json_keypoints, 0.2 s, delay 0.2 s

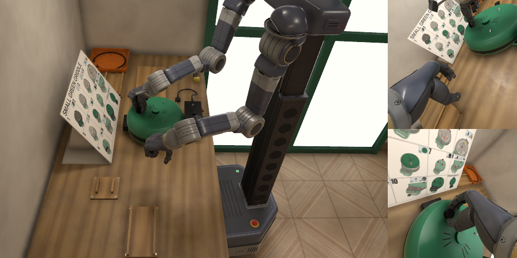R 507 -39 119, 0 -1 -100, 48 -87 1, 18, tips 11 30 124, 24 64 126, 6 62 125, -10 43 56, -22 42 51. L 455 279 164, 0 0 -100, -72 70 0, 41, tips 15 -19 125, 24 -74 125, 6 -75 125, -10 -40 66, -21 -39 59. Base. Camera 544 1091 1092, -17 -70 -69, -98 17 8
{"right": {"points": [506.6, -38.6, 239.5, 497.7, -22.8, 119.3, 516.2, -56.1, 119.6], "thumb": [11.4, 29.7, 123.9], "index": [24.2, 63.9, 125.6], "middle": [6.2, 61.7, 124.9], "ring": [-10.2, 42.7, 55.6], "little": [-21.8, 41.6, 50.7]}, "left": {"points": [454.8, 278.4, 283.6, 433.4, 299.8, 163.6, 477.0, 257.5, 163.6], "thumb": [15.0, -18.8, 124.5], "index": [23.8, -74.4, 125.1], "middle": [6.5, -74.8, 125.4], "ring": [-9.8, -40.3, 66.0], "little": [-21.5, -38.9, 59.4]}, "base": [0.0, 0.0, 0.000]}

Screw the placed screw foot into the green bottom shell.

{"right": {"points": [507.8, -36.5, 239.7, 506.3, -25.8, 119.7, 509.5, -48.7, 119.8], "thumb": [21.1, 38.6, 122.0], "index": [22.2, 56.9, 123.6], "middle": [6.4, 57.0, 123.2], "ring": [-10.5, 42.2, 56.0], "little": [-21.4, 41.6, 50.8]}, "left": {"points": [455.2, 278.8, 283.3, 433.6, 300.3, 163.3, 477.4, 257.8, 163.3], "thumb": [15.1, -19.2, 124.1], "index": [23.8, -74.6, 125.2], "middle": [6.4, -74.4, 126.2], "ring": [-9.9, -40.4, 66.0], "little": [-21.2, -38.8, 59.8]}, "base": [0.1, 0.1, 0.000]}
